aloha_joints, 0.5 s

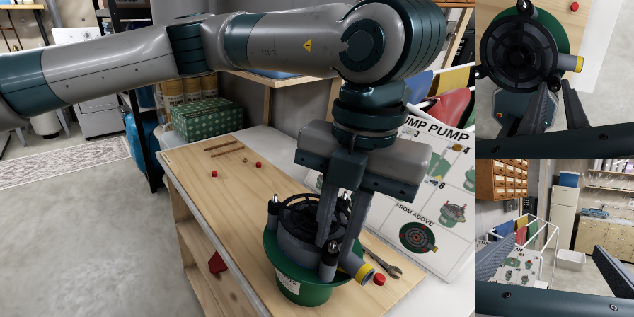R joints 46 75 8 142 -116 72 47, 520 -382 536, 98 19 -7, 18 -98 -3, 128. L joints 99 -3 -86 85 -82 94 108, 542 -148 208, 1 0 -100, 35 -94 0, 23. Torso joints 661. Base. Camera 298 -293 491, 44 74 -50, 86 -52 -1
[1.720, -0.044, -1.508, 1.481, -1.436, 1.638, 1.891, 0.18, 0.801, 1.305, 0.142, 2.474, -2.025, 1.260, 0.828, 1.00, 0.661, 0.000, 0.000, 0.000]

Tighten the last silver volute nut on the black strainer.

[1.738, -0.044, -1.534, 1.483, -1.416, 1.617, 2.430, 0.02, 0.802, 1.305, 0.141, 2.475, -2.025, 1.260, 0.828, 1.00, 0.661, 0.000, 0.000, 0.000]
